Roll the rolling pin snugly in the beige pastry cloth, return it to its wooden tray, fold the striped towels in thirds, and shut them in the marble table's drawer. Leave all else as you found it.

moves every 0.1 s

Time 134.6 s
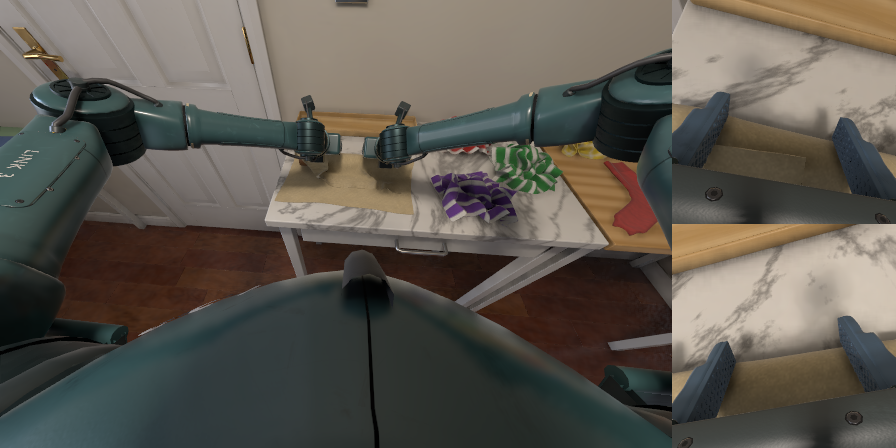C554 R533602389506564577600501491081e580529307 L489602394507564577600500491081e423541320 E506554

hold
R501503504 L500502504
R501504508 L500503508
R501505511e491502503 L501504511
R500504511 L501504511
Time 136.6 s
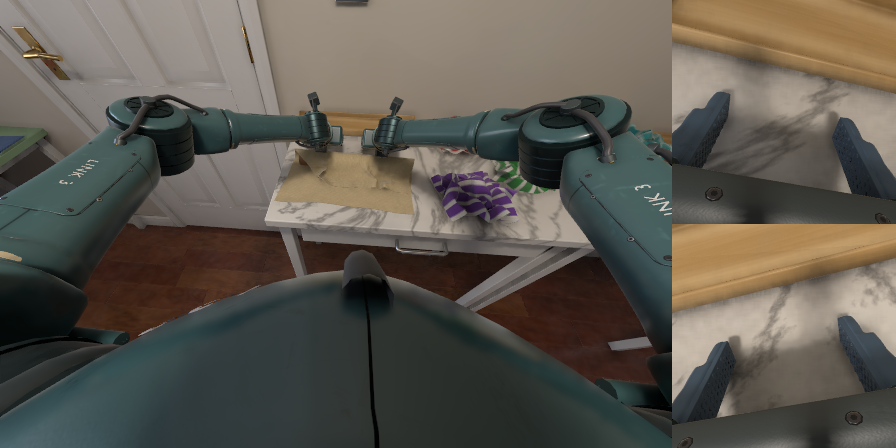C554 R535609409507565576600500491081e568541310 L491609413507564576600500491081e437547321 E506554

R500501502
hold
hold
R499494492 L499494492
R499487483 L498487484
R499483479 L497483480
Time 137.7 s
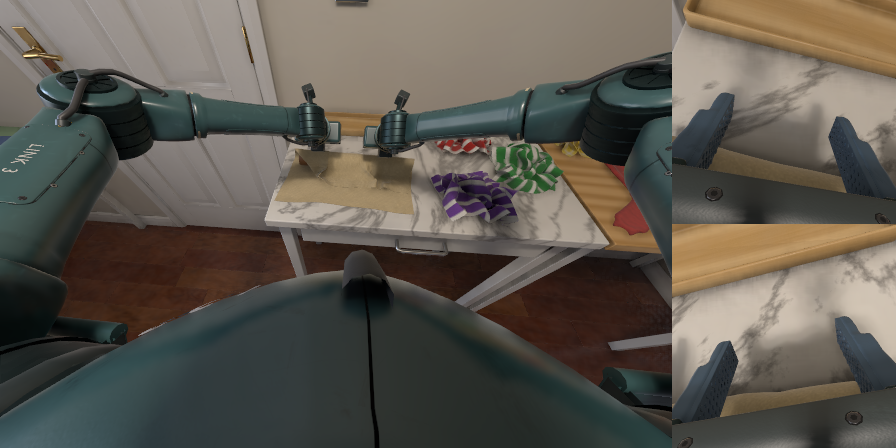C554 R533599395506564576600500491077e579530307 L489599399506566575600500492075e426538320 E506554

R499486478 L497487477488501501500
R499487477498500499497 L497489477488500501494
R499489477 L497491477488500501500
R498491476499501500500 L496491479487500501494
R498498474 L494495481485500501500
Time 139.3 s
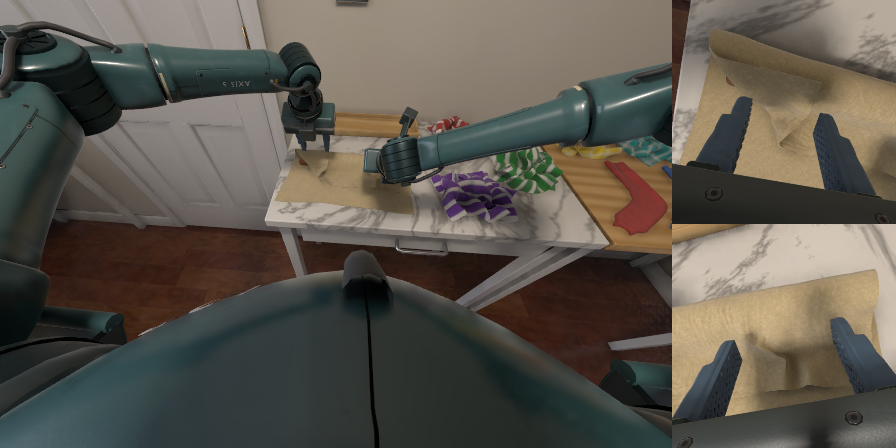C554 R531595369508564576600499491070e588523303 L486593380503594534600500492047e422529319 E506554

L514503503500500500494
L513503503500501500494
L513503502
L512503502
L508505503
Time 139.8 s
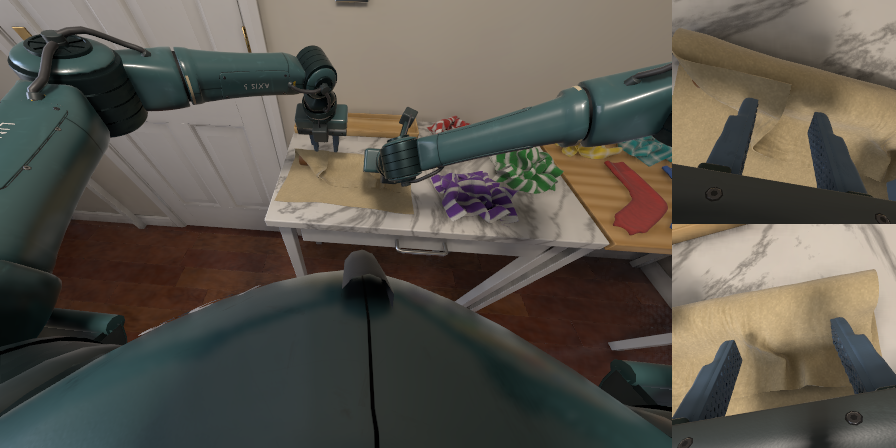C554 R531595369508564576600499491070e588523303 L492594381503594534600500491041e429531321 E506554

L503508503
L500509503
L500508503
L500505502
hold
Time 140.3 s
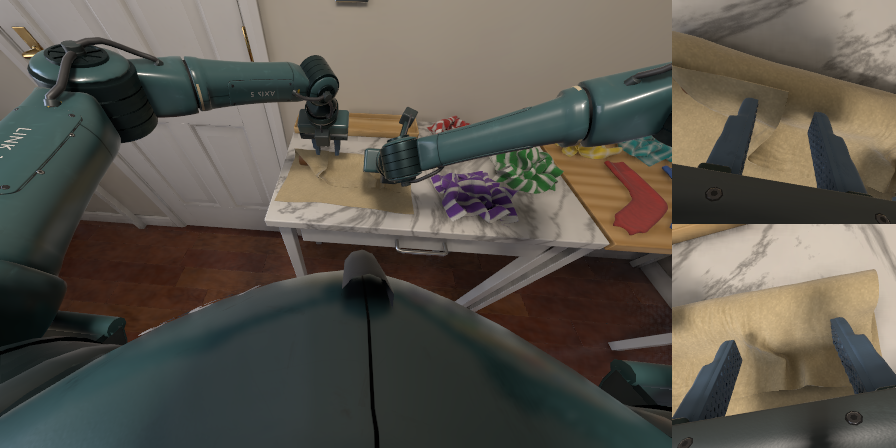C554 R531595369508564576600499491070e588523303 L493598382503594534600500491041e431533321 E506554

hold
L500503498
L500505496
L499504497
hold
hold
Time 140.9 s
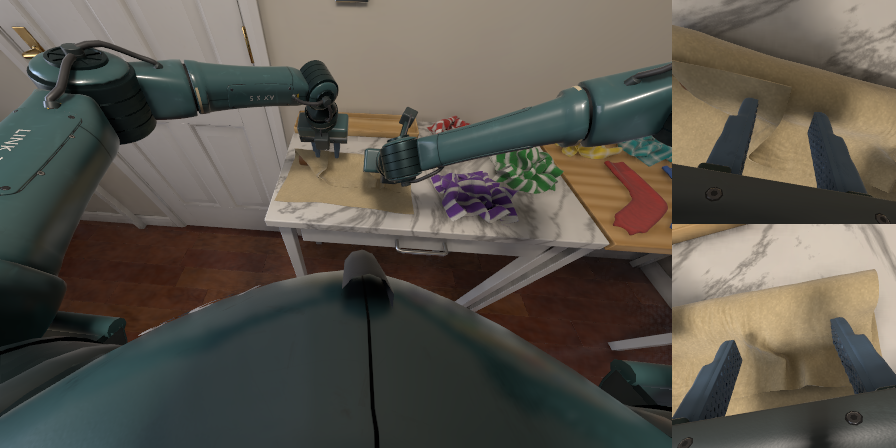C554 R531595369508564576600499491070e588523303 L493599381503594534600500491041e430533321 E506554

hold
L500501500
L500502500
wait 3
L501501501
L501502501
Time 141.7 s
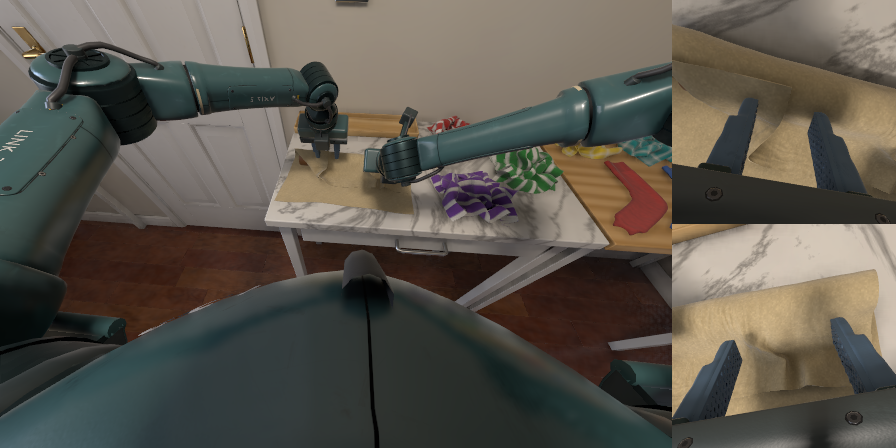C554 R531595369508564576600499491070e588523303 L493600381503594534600500491041e430534321 E506554

L500502501
hold
hold
hold
L500501500
L500502501
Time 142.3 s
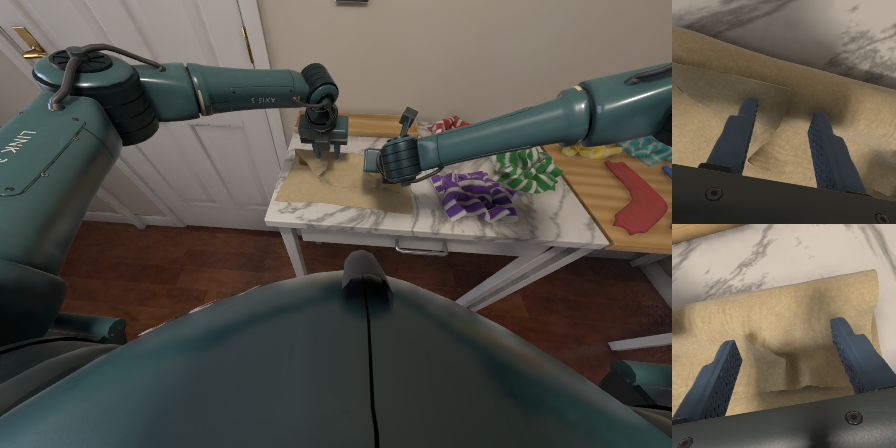C554 R531595369508564576600499491070e588523303 L493601382503594534600500491041e430534321 E506554

hold
L500501500
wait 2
L500501500
L500502501
hold
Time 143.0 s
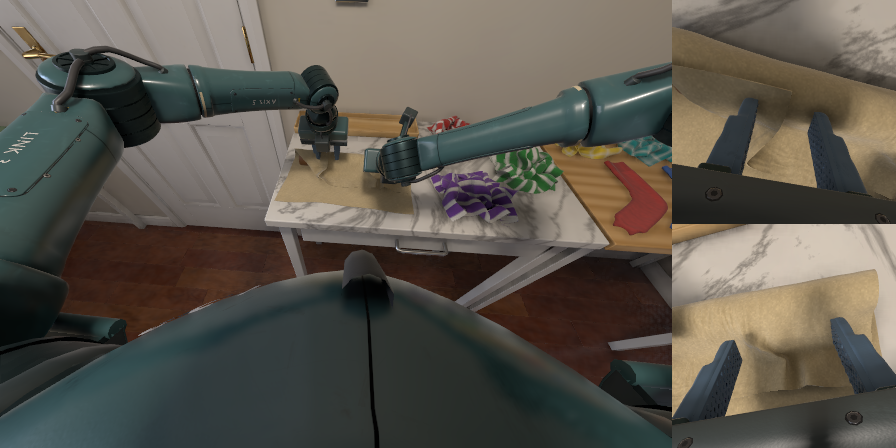C554 R531595369508564576600499491070e588523303 L493602382503594534600500491041e431535321 E506554

hold
hold
L501501500
L501502500
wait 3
L500501501
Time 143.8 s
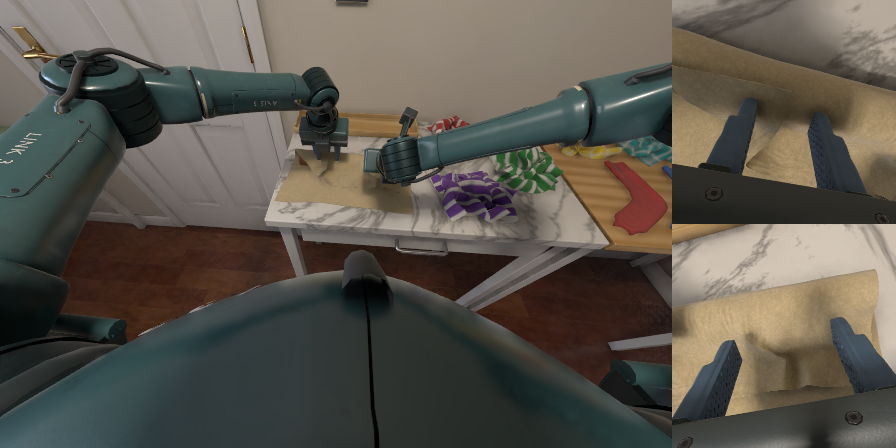C554 R531595369508564576600499491070e588523303 L493602382503594534600500491041e431535321 E506554

hold
hold
L500501500
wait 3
L500502501
hold
hold
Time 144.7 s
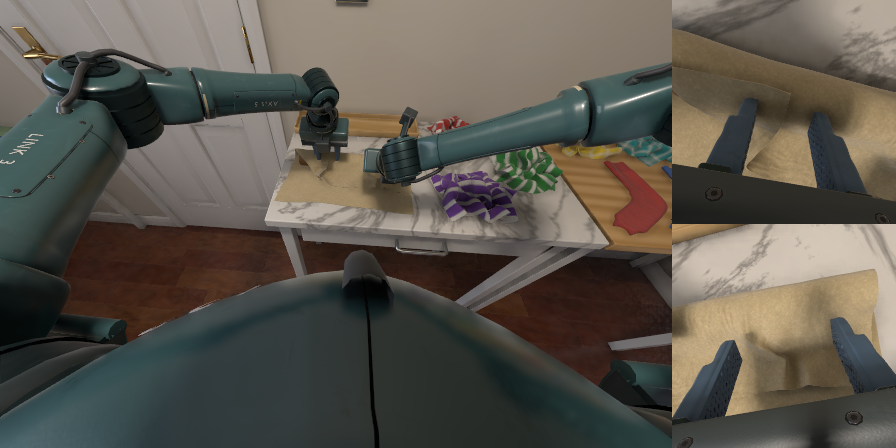C554 R531595369508564576600499491070e588523303 L493603383503594534600500491041e431535321 E506554

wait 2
L499501500500500499494
hold
L498500500500500500494
L497500500
L497500501500500500496
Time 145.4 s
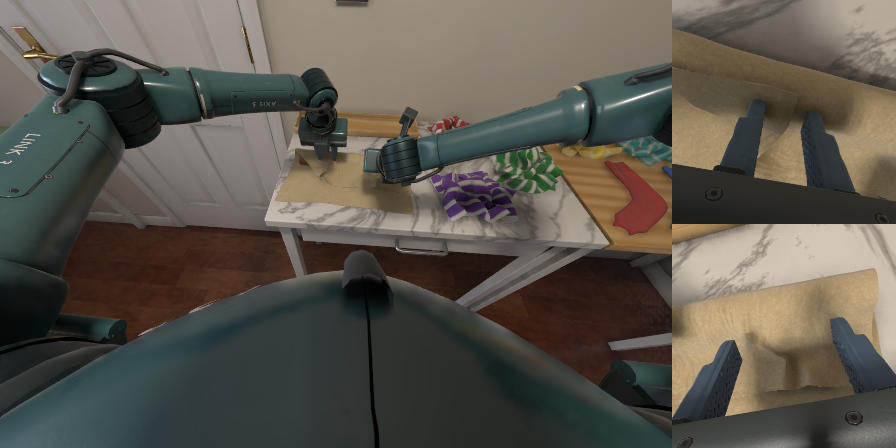C554 R531595369508564576600499491070e588523303 L492602382503594534600500491029e430535321 E506554

L497500501
L497500501500500500495
L497500500
L497500500500500500496
L497500501
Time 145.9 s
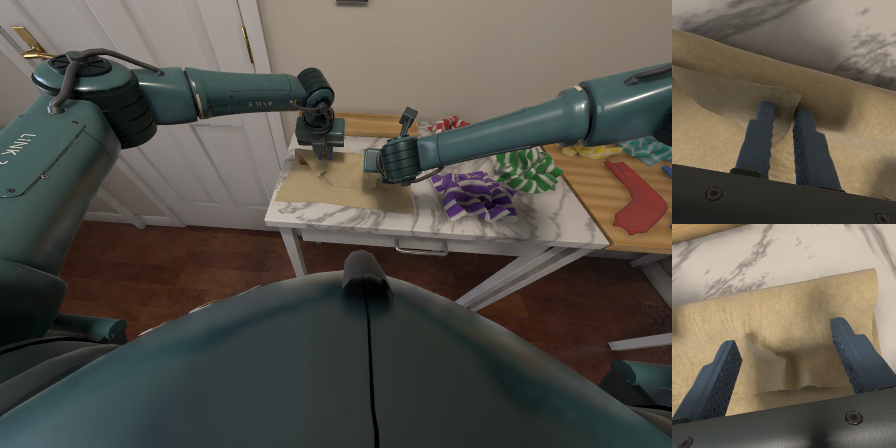C554 R531595369508564576600499491070e588523303 L491602382503594534600500491016e429535321 E506554

L498500501500500500494
L498500500
L497500500500500500497
L497500500
L498500500500500500497
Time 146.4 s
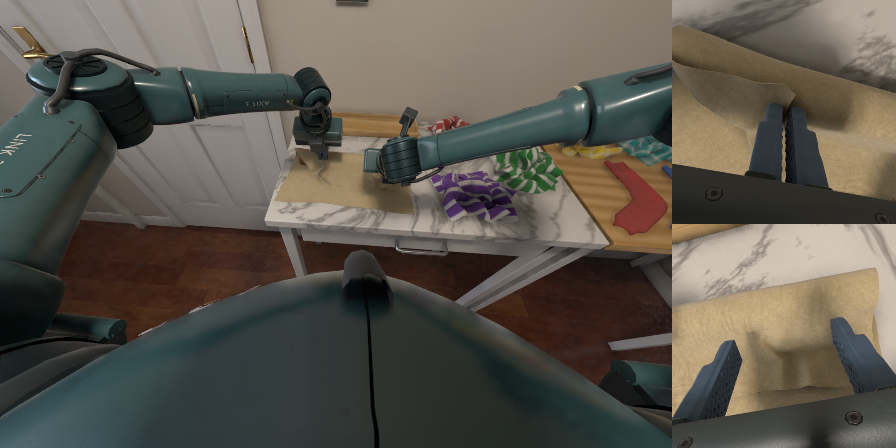C554 R531595369508564576600499491070e588523303 L489602383503594534600500491005e428535321 E506554

hold
hold
hold
hold
L500500500500500500504
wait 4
L498496499499495498500
L497493497499491496500
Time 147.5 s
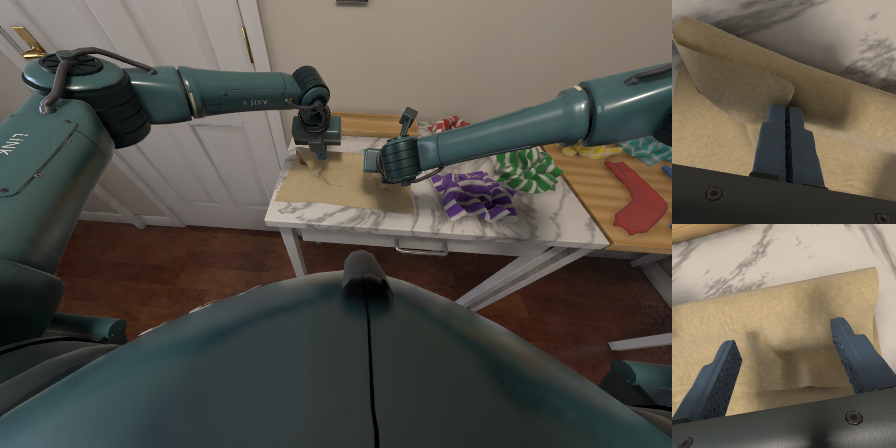C554 R531595369508564576600499491070e588523303 L489602382503594534600499493002e427535321 E506554

L497491496500490496500
L497491496500490496500
L496491496499489496500
L495492496499489496500
L493495495498488496500
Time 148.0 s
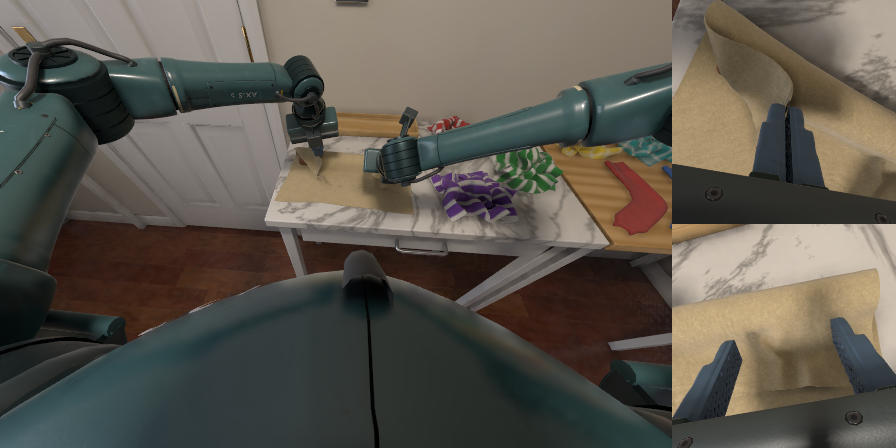C554 R531595369508564576600499491070e588523303 L486597380504594534598490515002e424533320 E506554

L492497494498487496500
L490498493498486496500
L489498492498486495500
L489498492498486495500
L489499493498486495500
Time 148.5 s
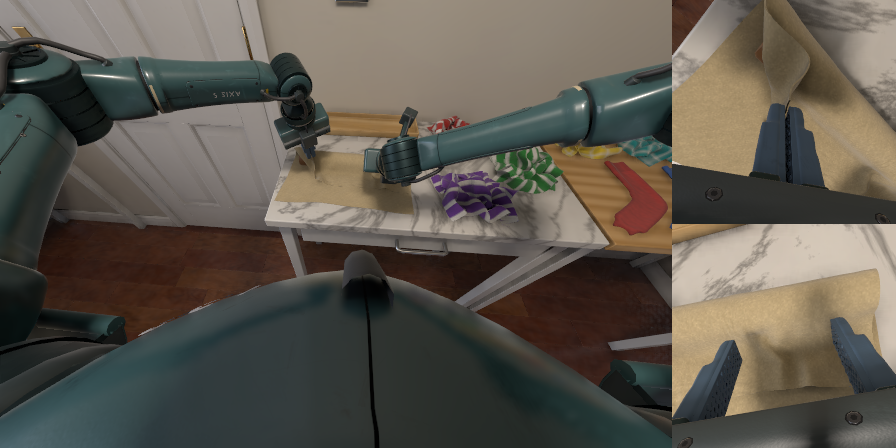C554 R531595369508564576600499491070e588523303 L481596376504595532590483539002e418532318 E506554

L489500493498486496500
L489501493498486496500e490498496
L489504494497486496500e491497496
L489507495496486496500e493500497
Re498497500 L489509496496486497500e494505498
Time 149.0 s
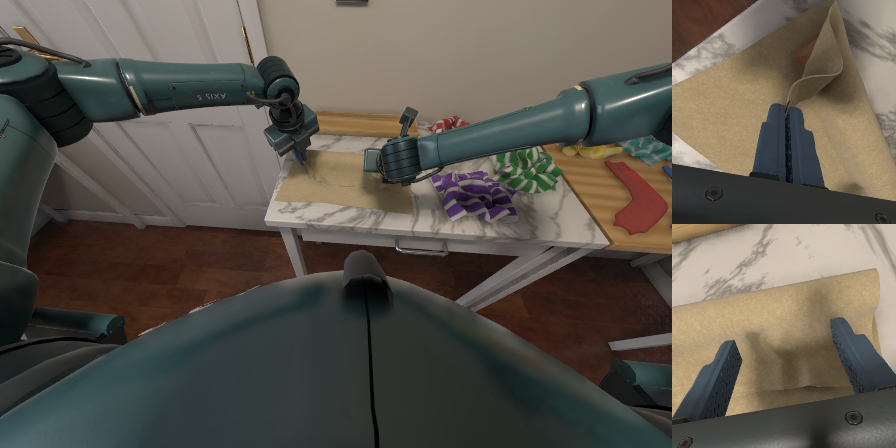C554 R531595369508564576600499491070e588523303 L475598373503596528576479562002e413532316 E506554

L490510496496486497500
L490510496496486497500
L490510496496485496500
L490510497496485496500
L492511497496487497500
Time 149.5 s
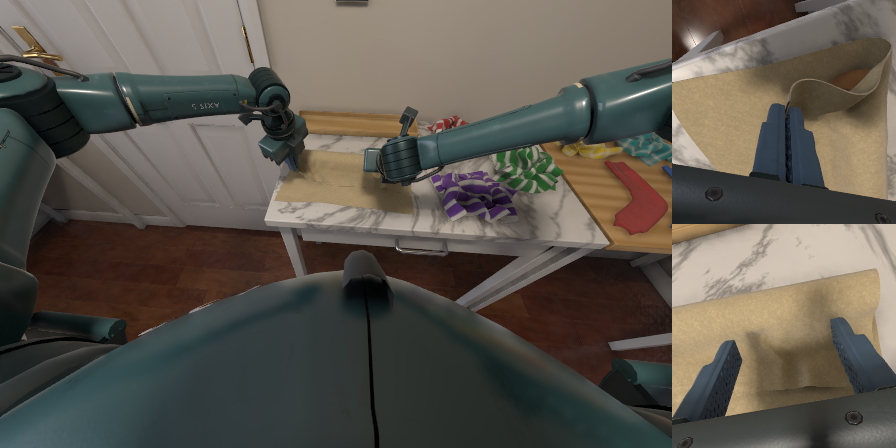C554 R531595369508564576600499491070e587522303 L470603371502598522555480581002e410535315 E506554

L493512497498492498500
L494513498
L495513498
L497512498
L498508499
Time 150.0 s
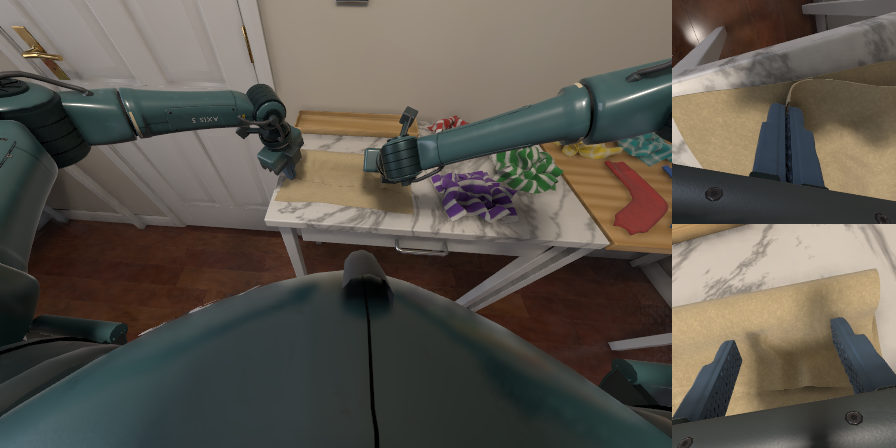C554 R531595369508564576600499491070e587522303 L467609370503598521551481584002e408538314 E506554

L499503500
hold
hold
L500500500499500500510
L499500499500500500512
hold
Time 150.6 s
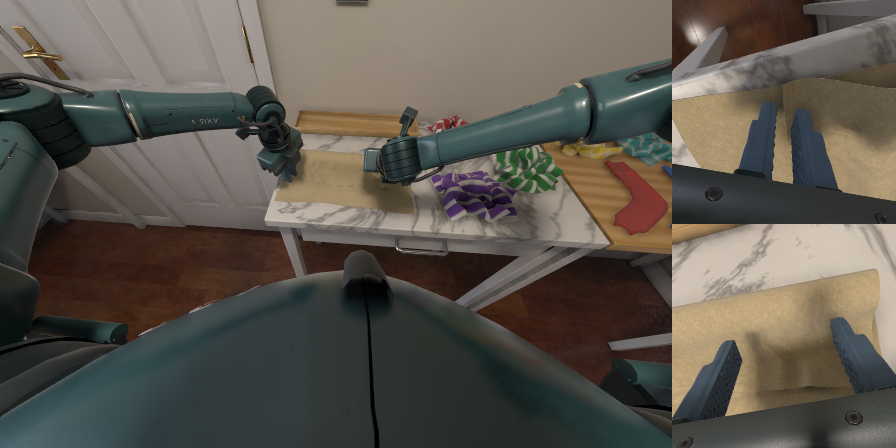C554 R531595369508564576600499491070e587522303 L467610370503598521551481584014e408538314 E506554

L499500499500500500506
L498500500
L498499500500500500504
L499495499
L500490499500500500503
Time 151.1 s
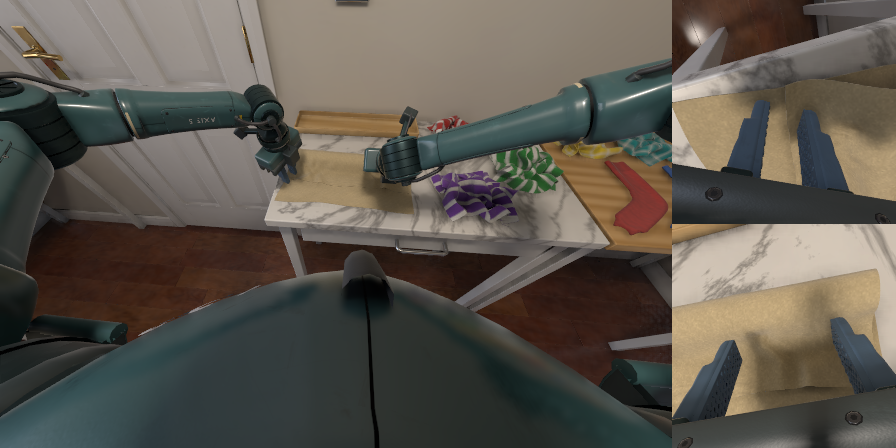C554 R531595369508564576600499491070e587522303 L466608369503598521551481584027e407538313 E506554

L500488499
L500488498500500500504
L500489498
L500489498
L500493499
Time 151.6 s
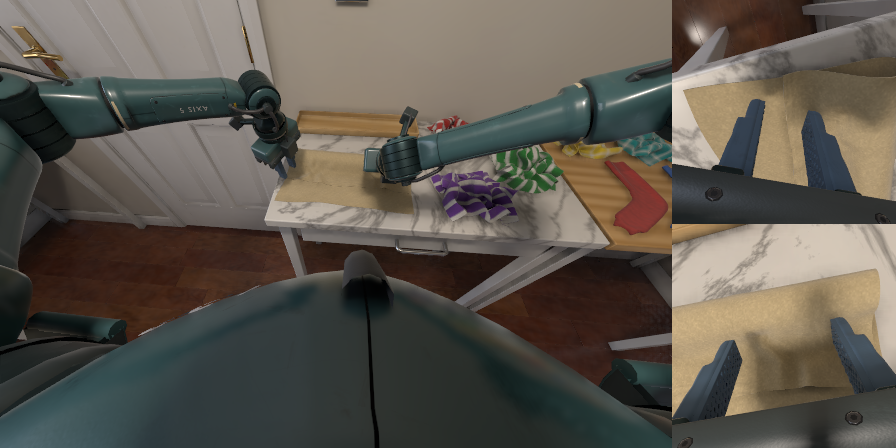C554 R531595369508564576600499491070e587522303 L466602368503598521551481584031e406535313 E506554

L500497500
hold
hold
R500502499 L504500501503505503506
R500504499500500500503 L508500501507511505512
R500505499 L510500501509513506500
